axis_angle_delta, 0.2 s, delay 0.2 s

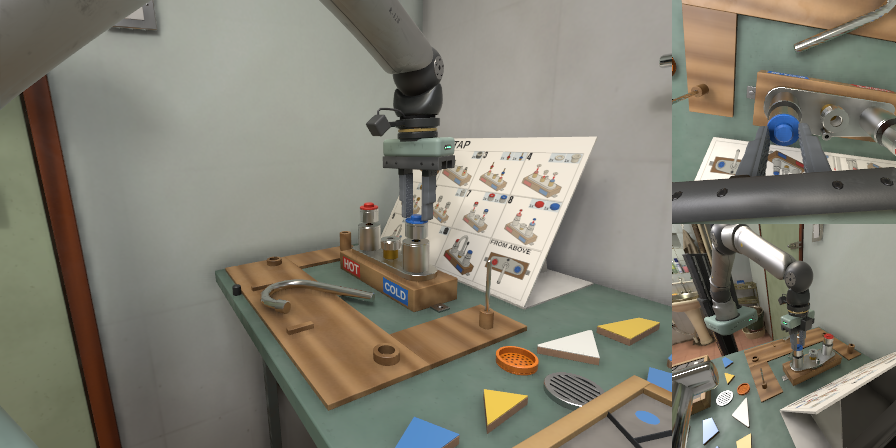R 671 -98 153, 0 0 -100, 24 97 0, 30. Base. Camera 76 -345 285, 80 56 -23, 56 -82 -4

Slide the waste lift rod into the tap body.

position: -2.5 -5.1 2.5
base: 0.0 0.0 0.0
